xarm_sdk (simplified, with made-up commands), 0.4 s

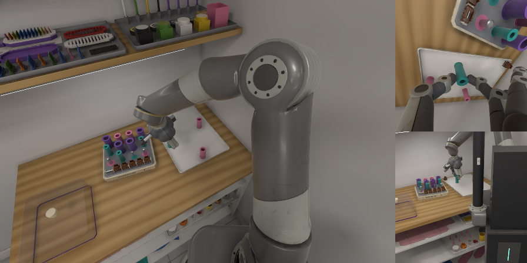R 530 302 137, 33 -6 -94, 73 65 21, 21, tips 0 -22 176, 30 116 164, 0 22 178, -30 111 167. Base. Camera 18 159 779, 66 2 -75, 3 -100 0
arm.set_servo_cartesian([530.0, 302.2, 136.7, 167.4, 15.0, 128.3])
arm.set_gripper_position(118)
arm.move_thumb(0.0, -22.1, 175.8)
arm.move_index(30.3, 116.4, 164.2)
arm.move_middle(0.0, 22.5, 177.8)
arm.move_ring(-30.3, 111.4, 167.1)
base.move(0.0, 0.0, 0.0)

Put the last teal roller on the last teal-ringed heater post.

arm.set_servo_cartesian([513.7, 376.9, 149.9, 167.1, 14.7, 144.4])
arm.set_gripper_position(36)
arm.move_thumb(0.0, -18.5, 174.6)
arm.move_index(30.3, 117.3, 163.4)
arm.move_middle(0.0, 17.6, 176.4)
arm.move_ring(-30.3, 111.6, 167.0)
